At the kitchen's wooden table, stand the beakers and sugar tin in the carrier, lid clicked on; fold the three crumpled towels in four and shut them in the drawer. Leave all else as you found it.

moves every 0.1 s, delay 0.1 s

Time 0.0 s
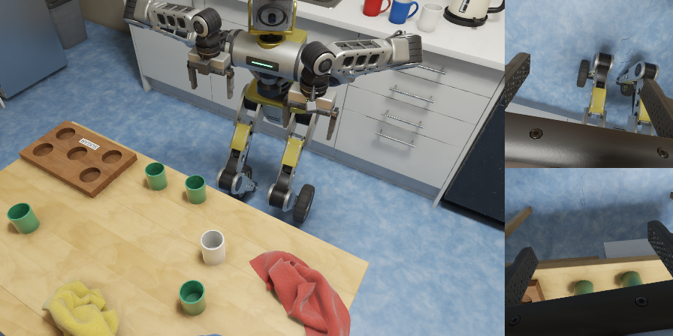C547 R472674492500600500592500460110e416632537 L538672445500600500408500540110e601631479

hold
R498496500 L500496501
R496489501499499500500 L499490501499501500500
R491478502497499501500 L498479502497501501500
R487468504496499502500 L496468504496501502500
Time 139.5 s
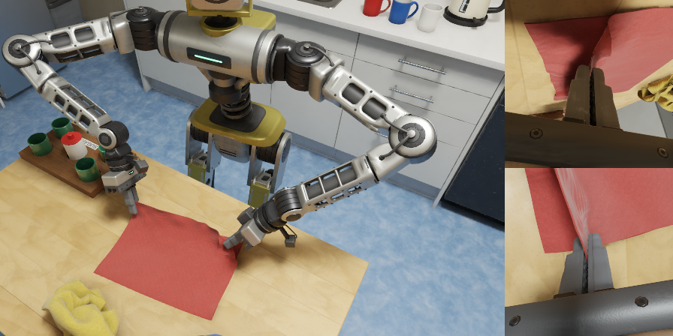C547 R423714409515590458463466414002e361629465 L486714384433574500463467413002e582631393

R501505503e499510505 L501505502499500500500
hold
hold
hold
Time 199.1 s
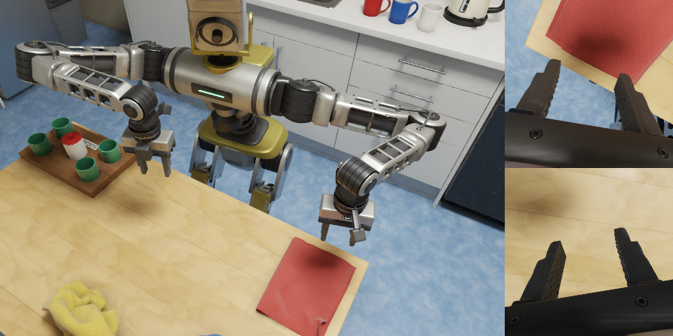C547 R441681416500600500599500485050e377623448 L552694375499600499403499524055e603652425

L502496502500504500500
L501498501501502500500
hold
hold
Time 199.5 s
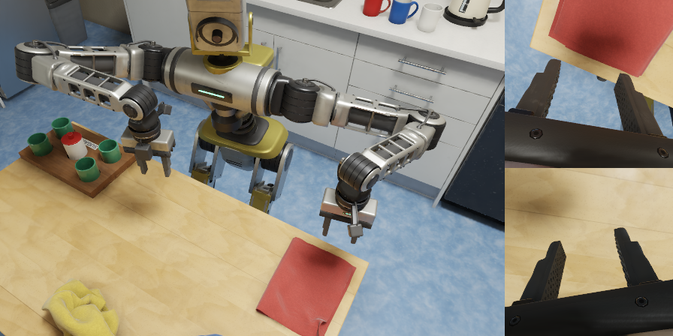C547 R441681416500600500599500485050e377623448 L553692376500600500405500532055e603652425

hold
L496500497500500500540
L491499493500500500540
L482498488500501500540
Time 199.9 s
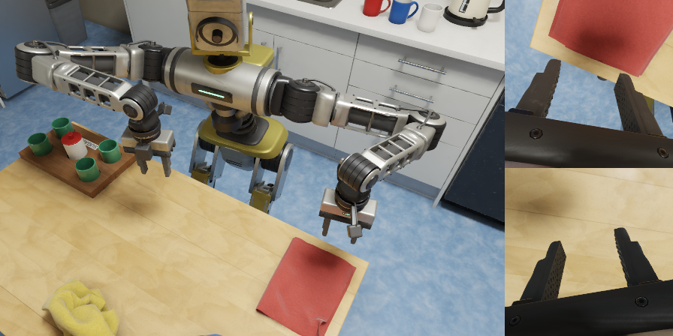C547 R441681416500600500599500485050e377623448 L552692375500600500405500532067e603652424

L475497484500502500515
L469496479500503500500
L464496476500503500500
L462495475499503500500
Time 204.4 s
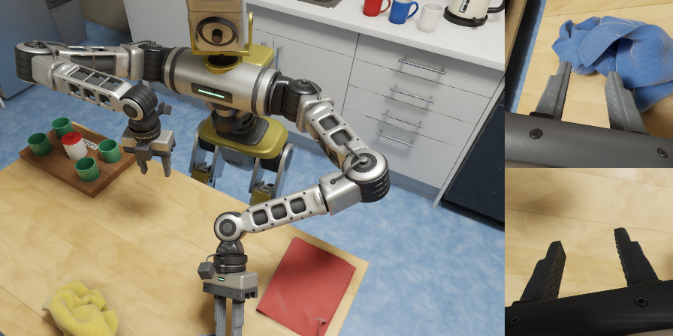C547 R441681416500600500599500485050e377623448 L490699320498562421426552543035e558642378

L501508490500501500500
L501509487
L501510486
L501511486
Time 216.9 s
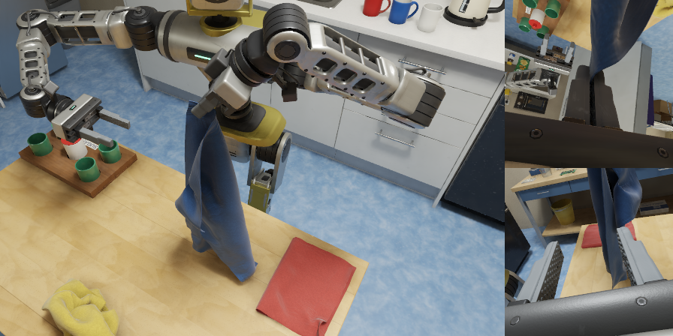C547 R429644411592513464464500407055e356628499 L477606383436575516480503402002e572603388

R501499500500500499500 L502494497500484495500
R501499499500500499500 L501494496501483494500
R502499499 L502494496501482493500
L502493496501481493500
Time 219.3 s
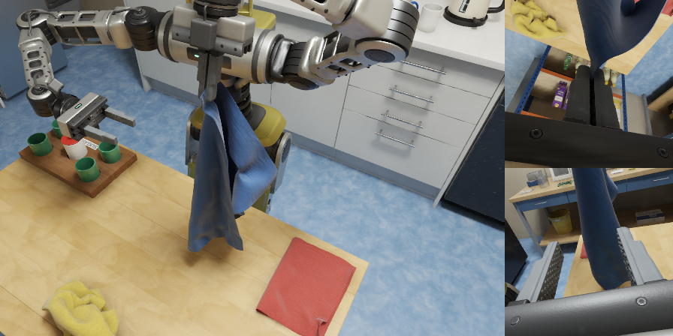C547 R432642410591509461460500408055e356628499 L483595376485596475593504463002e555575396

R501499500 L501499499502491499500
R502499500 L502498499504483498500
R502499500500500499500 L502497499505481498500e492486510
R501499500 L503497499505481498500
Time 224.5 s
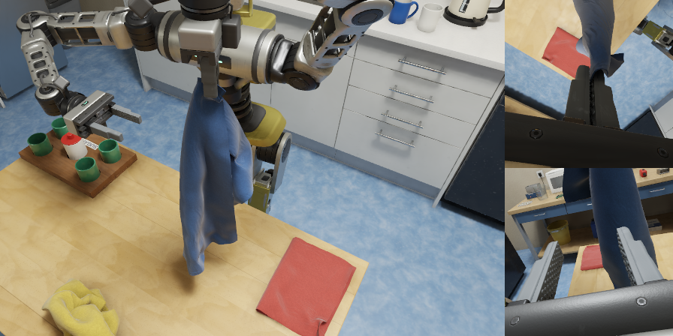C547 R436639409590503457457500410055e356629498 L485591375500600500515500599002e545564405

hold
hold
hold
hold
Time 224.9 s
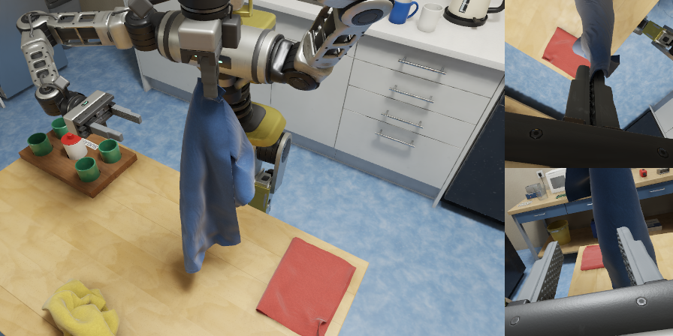C547 R436639409590503457457500410055e356629498 L485591375500600500515500599002e545564405

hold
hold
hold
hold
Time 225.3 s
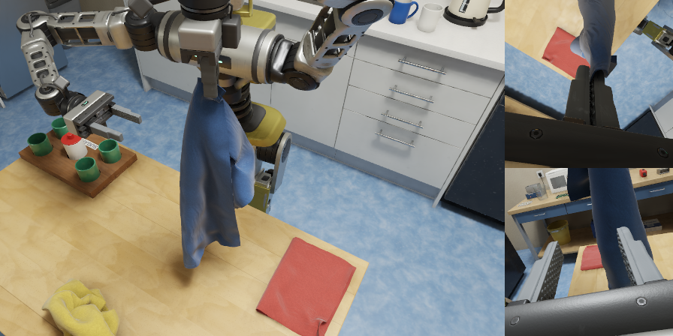C547 R436639409590503457457500410055e356629498 L485591375500600500515500599002e545564405

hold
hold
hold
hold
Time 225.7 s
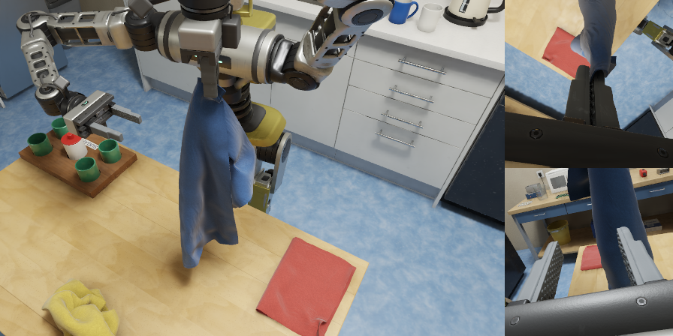C547 R436639409590503457457500410055e356629498 L485591375500600500515500599002e545564405

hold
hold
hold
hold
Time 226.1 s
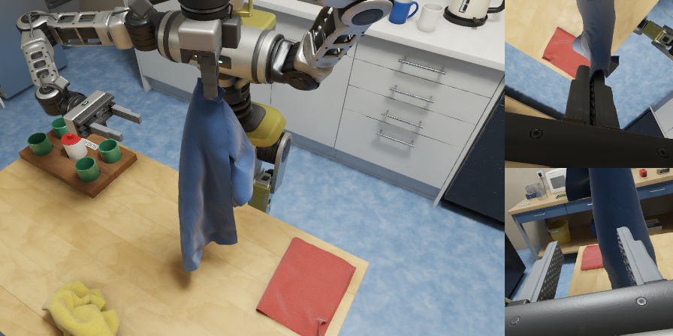C547 R436639409590503457457500410055e356629498 L485591375500600500515500599002e545564405

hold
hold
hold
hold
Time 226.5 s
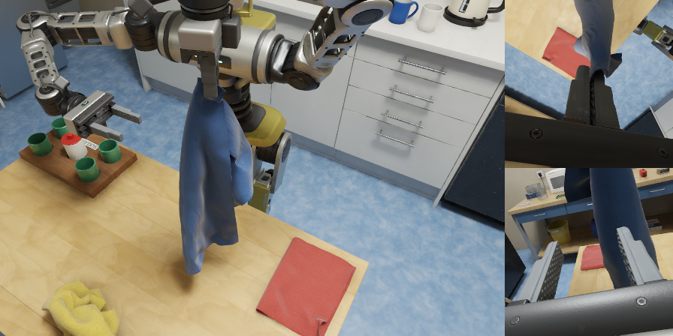C547 R436639409590503457457500410055e356629498 L485591375500600500515500599002e545564405

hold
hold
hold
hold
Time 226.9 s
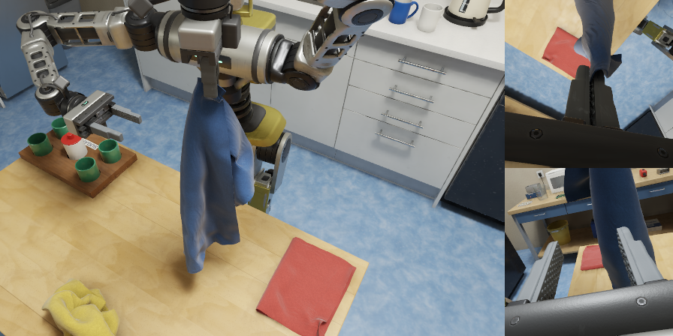C547 R436639409590503457457500410055e356629498 L485591375500600500515500599002e545564405

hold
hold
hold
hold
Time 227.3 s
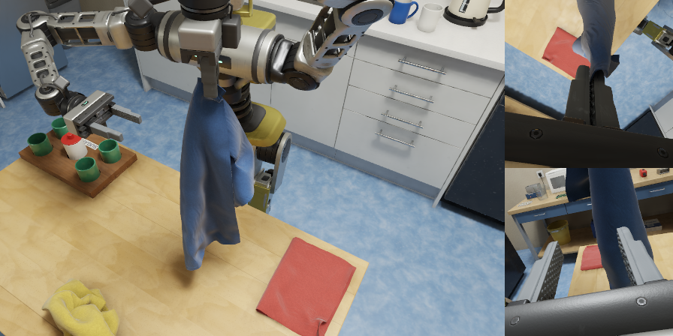C547 R436639409590503457457500410055e356629498 L485591375500600500515500599002e545564405

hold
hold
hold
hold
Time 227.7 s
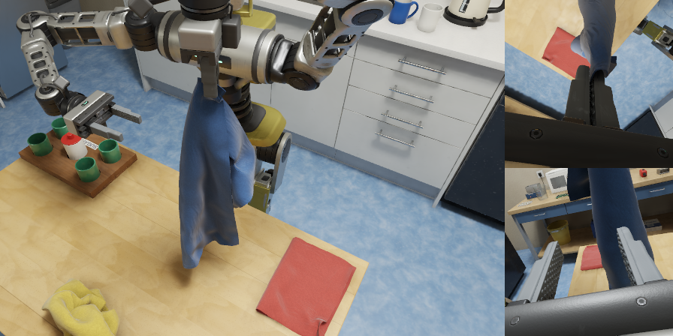C547 R436639409590503457457500410055e356629498 L485591375500600500515500599002e545564405

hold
R501502500500501500500 L497501498500498500500
R502503500500502500500 L493502496500496500500
R503505501500504500500 L488504493500494500500
R504508501500505500500 L486505492500492500500
R505509501500506500500 L484506490500490500500
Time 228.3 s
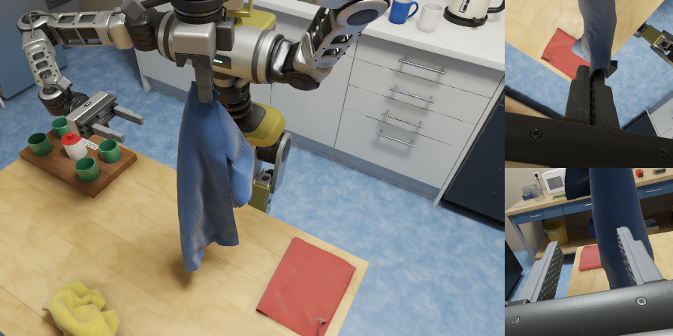C547 R437641409588503453453500412055e357629499 L482592373500600500508500600002e540564404

R505510501500506500500 L482507489500490500500
R505510501500506500500 L481508489500489500500
R505510501500506500500 L480508489500489500500
R505510501500507500500 L481508489500490501500
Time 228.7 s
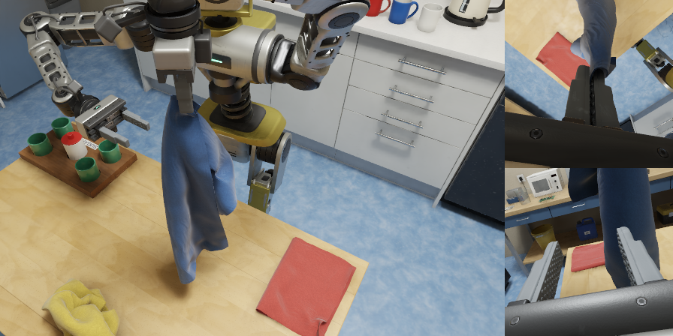C547 R439644410584503447447501415055e357631501 L475595369500600500494500600002e533564403

R505510502500507501500 L481509489499490501500
R505510502500506501500 L481510490499490500500
R505510501500506500500 L480511492500491500500
R506510501500506500500 L480511492500492500500
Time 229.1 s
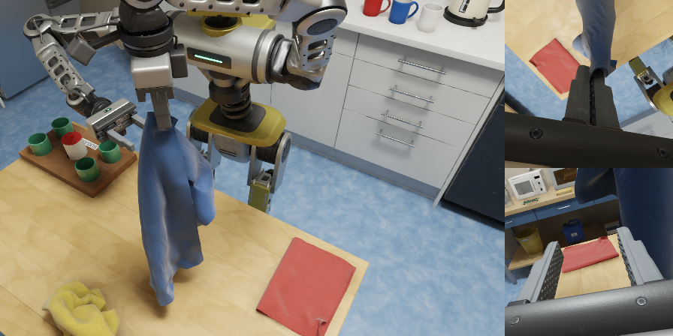C547 R441649410579504438438500421055e357634502 L466599364500600500479500598002e524566401

R506510502500506500500 L482511492500493500500
R505509502500506500500 L484509493500493500500
R504509501500506500500 L486508494500493500500
R503507501500504500500 L488507495500495500500
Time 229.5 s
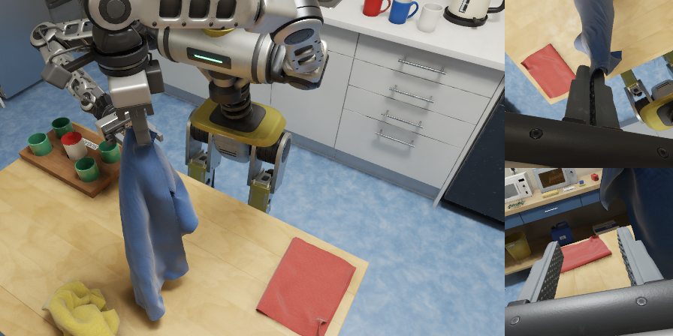C547 R444653411573504431431500427055e359641504 L458604361500600500468500595002e515570399

R502504501500502500500 L491505497500497501500
L496503498
R500500500
hold
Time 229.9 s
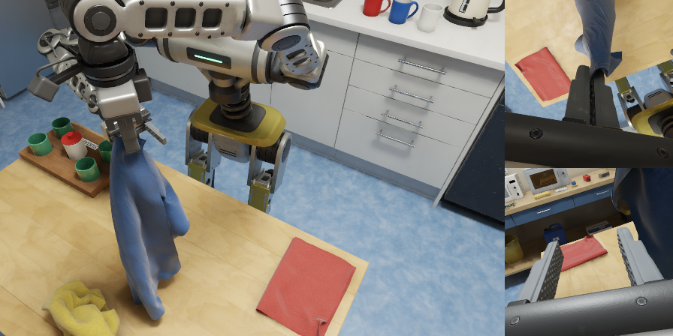C547 R445655411570504428428500430055e361646506 L454606360500600500463499593002e511572398

hold
hold
hold
hold
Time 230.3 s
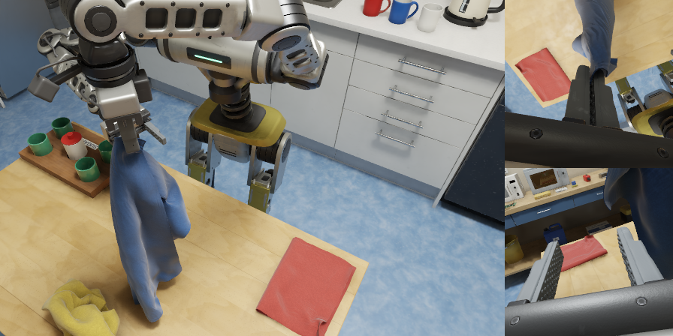C547 R444655411570504429428500430055e361645506 L454606360499600500463499593002e512572398

hold
hold
hold
hold
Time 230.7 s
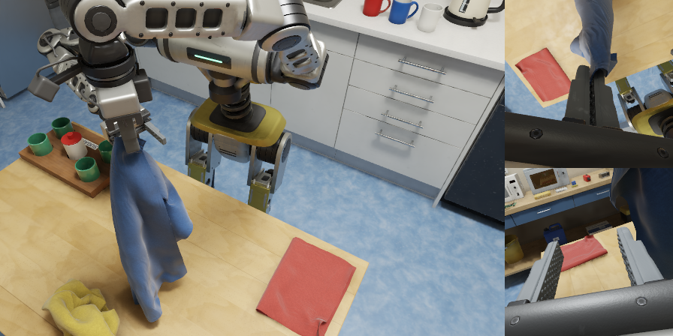C547 R444655411570504429428500430055e361645506 L454606360499600500463499593002e512572398

hold
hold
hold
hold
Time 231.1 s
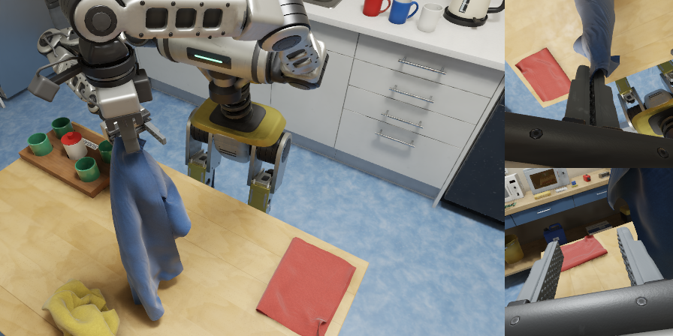C547 R444655411570504429428500430055e361645506 L454606360499600500463499593002e512572398

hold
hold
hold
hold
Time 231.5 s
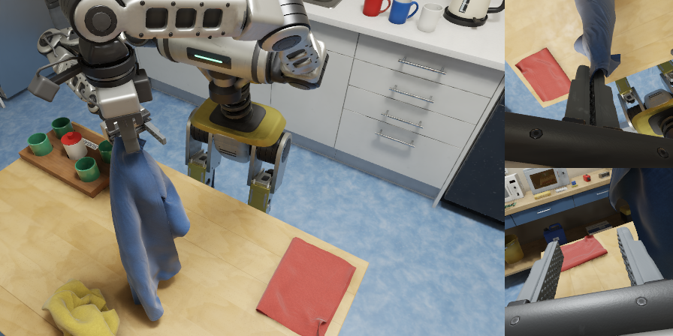C547 R444655411570504429428500430055e361645506 L454606360499600500463499593002e512572398

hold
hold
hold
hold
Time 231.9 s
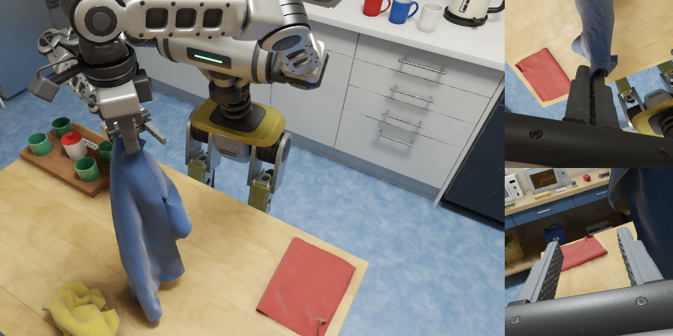C547 R444655411570504429428500430055e361645506 L454606360499600500463499593002e512572398

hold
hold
R502501496500501500489
R504501492500502500500
R507502486500502500500
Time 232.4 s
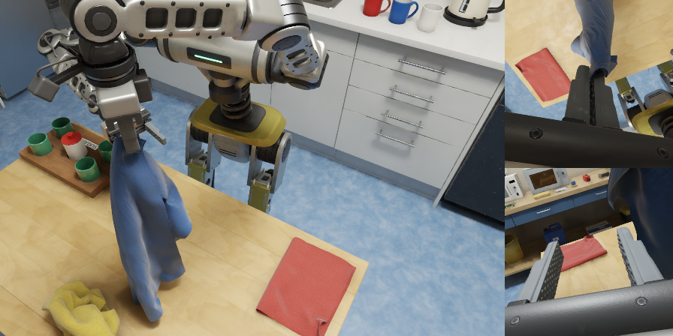C547 R445655410569504428428500431044e361648504 L454606360499600500463499593002e512572398

R509503482500503500500
R509503480500504500500
R509502479500504500500e512527481
R509502479500504500500
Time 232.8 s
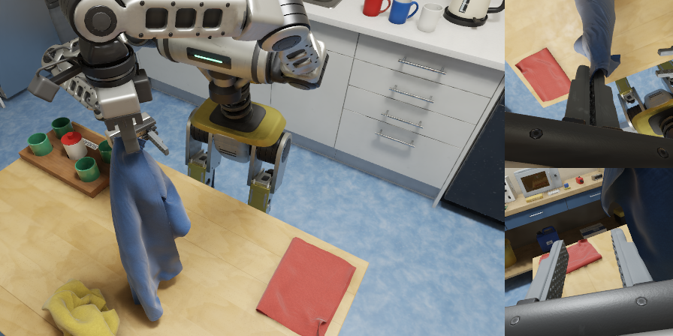C547 R449656402566503425425500434044e365658496 L454606360499600500463499593002e512572398

R510503480500504500500
R509503480500504500500
R509503481500504500500
R507502485
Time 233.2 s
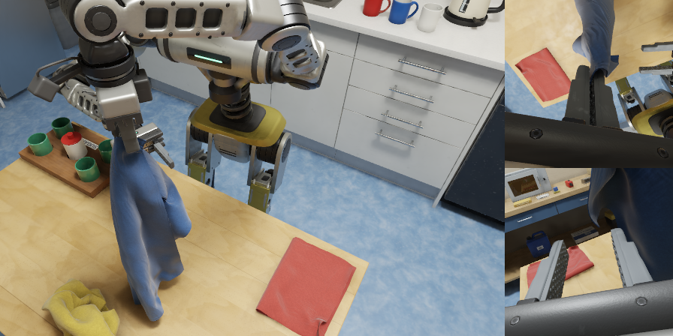C547 R453658393561503421421500439044e371668487 L454606360499600500463500593002e512572398

R504501490500502500500
R502501495
hold
R500500500
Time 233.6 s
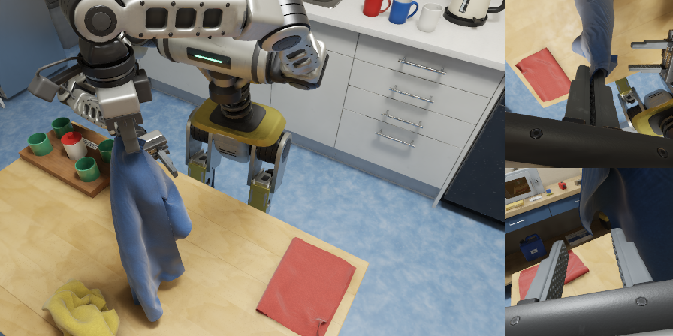C547 R454658389559503419419500441044e373670485 L454606360499600500463499593002e512572398

hold
hold
hold
hold
R503500497500500500494
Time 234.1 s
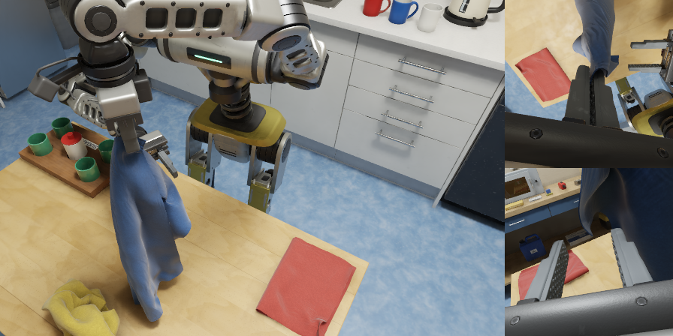C547 R454658389559503419419500441044e373670485 L454606360499600500463499593002e512572398

R506499493
R508499490
R509499488
R510498488
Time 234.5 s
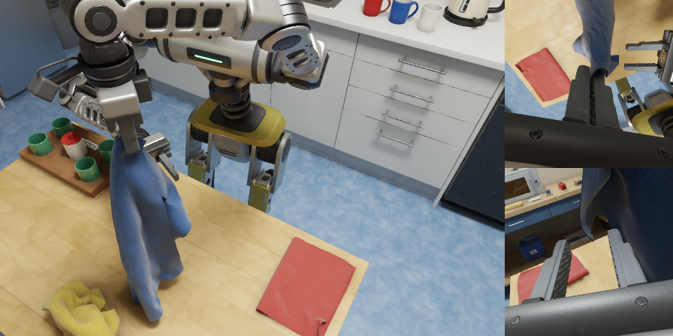C547 R456658386559503419419500441038e375672481 L454606360499600500463499593002e512572398

R510498488
R509499490
R507499492
hold
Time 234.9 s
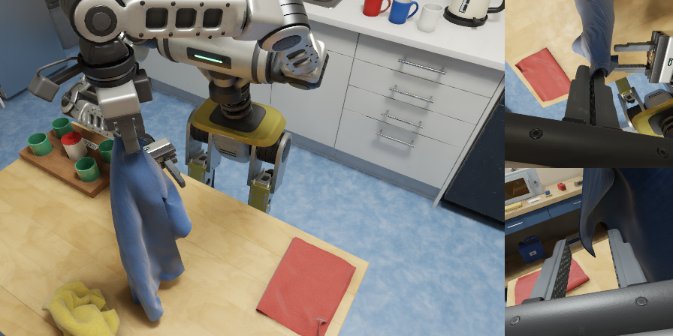C547 R461657381559503420420500441038e379674473 L454606360499600500463499593002e512572398

R501500499
hold
hold
R500500500500499500462
hold
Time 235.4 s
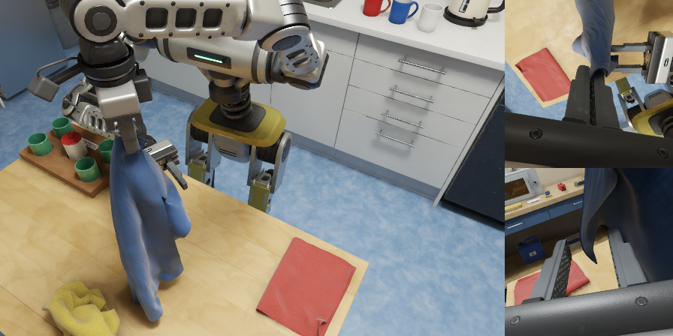C547 R461657380559503419419500441038e379674473 L454606360499600500463499593002e512572398

hold
hold
hold
hold
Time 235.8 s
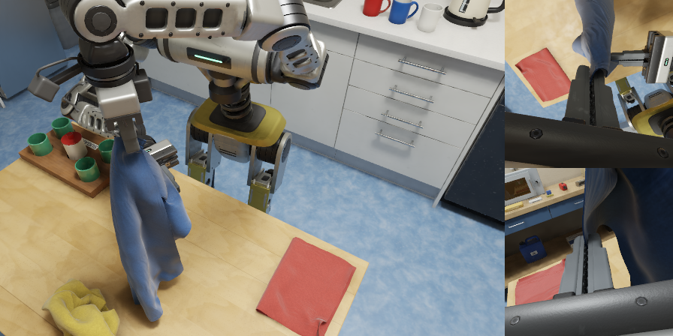C547 R461657380560503420420500440002e378673473 L454606360499600500463499593002e512572398

hold
hold
R498498502501500501500 L501499501
R495497505501499501500 L503498501500501500500
R492495508502496502500 L505498501499503500500
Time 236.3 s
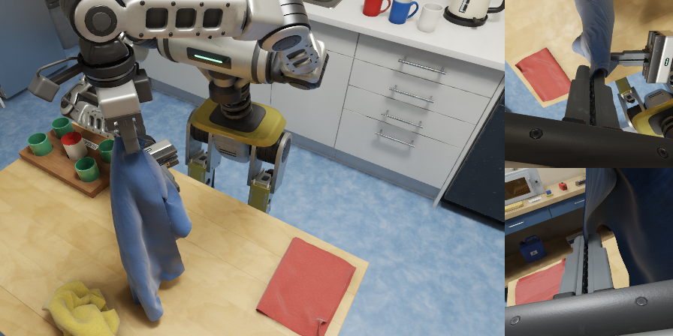C547 R461657380560504420420500440002e378672473 L454606360500600500463499593002e512572398

R490494511503494503500 L507498502499504500500
R489492515503492504500 L509497503500505501500
R487491517504491504500 L511496503500506501500
R487491514504492504500 L510496502500506501500
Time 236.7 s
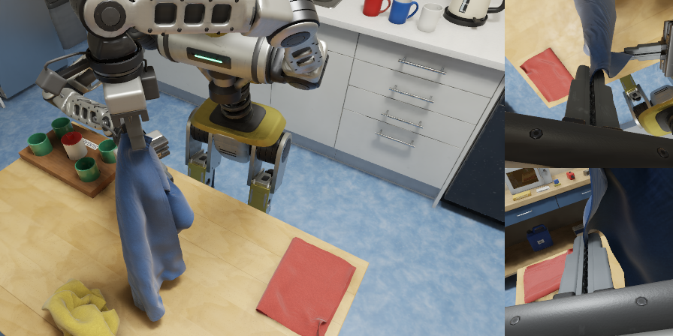C547 R457654385566509425425499434002e368660474 L457605361499600500469500595002e516570399

R490492511503493504500 L508497502500505500500
R492493510503494503500 L507498502500504500500
R492493510503494503500 L506498502500504500500
R493492509503495503500 L506497502500504501500
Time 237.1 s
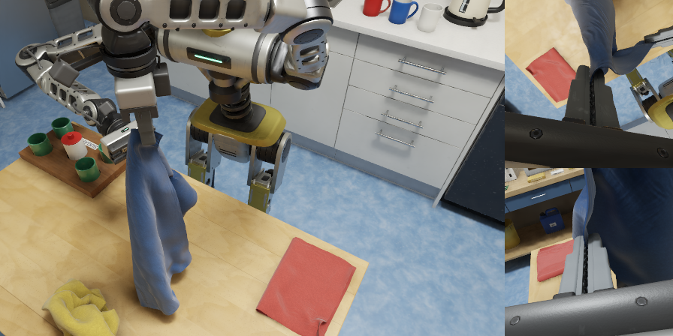C547 R452651391573517433432499426002e359638476 L461604361498600500476500597002e521569399

R493492507503496504500 L506498502500503501500
R494493507503496504500 L505499503500503500500
R494492506503497504500e507447501 L505499503500504500500e506496504
R493492506503497505500e510453503 L505498503499504501500
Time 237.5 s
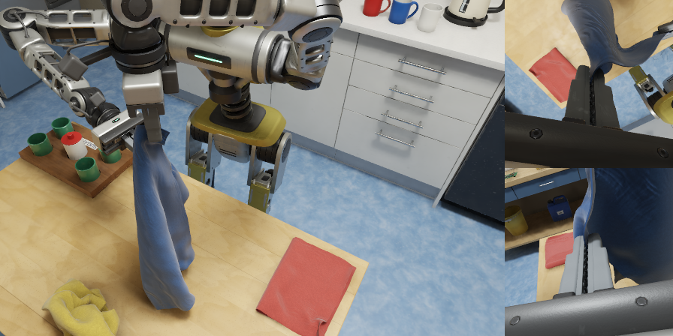C547 R449647394576523439437499422002e358613477 L464603362497600500482500598002e524568399

R493491507503496506500e514449505 L506498504499504501500
R492488508504496507500e520446507 L507499505500505501500
R491486508505496508500e518456512 L507499505501505501500
R490485509505495509500e511473517 L507498506500505501500
